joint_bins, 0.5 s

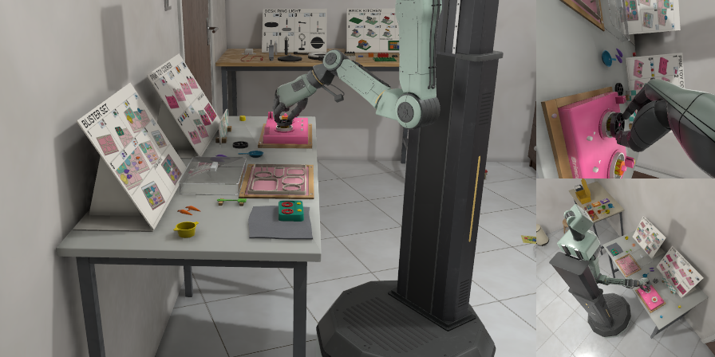R joints 85 -13 124 30 -70 -89, 205 -418 85, -9 -60 -79, 99 -15 0, 14, tips 18 32 148, 20 79 150, 8 52 85, -13 49 75. Torso joints 680. Base. Camera 1319 1229 601, -50 -79 -35, -84 54 -1

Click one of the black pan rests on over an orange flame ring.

128 128 123 129 133 125 26 128 127 128 128 129 128 128 129 127 128 128 127 127 128 128 128
